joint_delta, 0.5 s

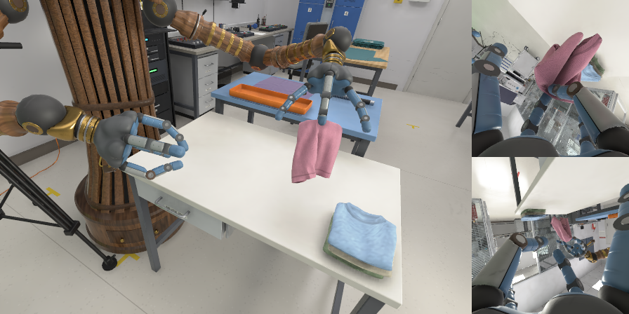R joints 34 58 -83 103 79 -36 -57, 707 181 897, 24 90 -36, -50 44 74, 21, tips 0 -20 178, 146 0 157, 0 21 179, -146 0 157. L joints 84 66 -66 91 98 -72 -48, 726 570 950, 61 -50 -62, -40 48 -78, 0, tips 0 7 177, 115 0 177, -5 -13 179, -115 0 177. Torso joints 184. Base. Camera 1195 116 1231, -75 33 -57, 36 93 6

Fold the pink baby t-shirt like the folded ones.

R500500500500500500500501i500500500m500500500r499500499 L489455534449569505382499t500479485i500500500m504536472r499500500 B500500500
